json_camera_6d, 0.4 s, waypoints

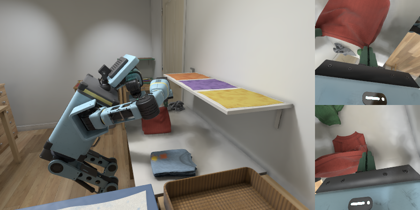R 61 1 1271, 15 67 72, 97 -23 0, 3. L -106 13 1253, 23 66 72, -96 28 6, 3. Base. Camera 598, -1 -95 -33
{"right": {"position": [0.061, 0.001, 1.271], "rotation": [-0.166, -0.704, 0.690, 0.974, -0.226, 0.004], "gripper": 0.003}, "left": {"position": [-0.106, 0.013, 1.253], "rotation": [0.162, 0.701, -0.695, -0.959, 0.278, 0.057], "gripper": 0.003}, "base": [0.000, 0.000, 0.000]}

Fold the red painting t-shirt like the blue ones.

{"right": {"position": [0.061, -0.014, 1.269], "rotation": [-0.169, -0.716, 0.678, 0.973, -0.230, 0.000], "gripper": 0.005}, "left": {"position": [-0.105, -0.001, 1.251], "rotation": [0.160, 0.715, -0.681, -0.961, 0.271, 0.060], "gripper": 0.004}, "base": [0.000, 0.000, 0.000]}
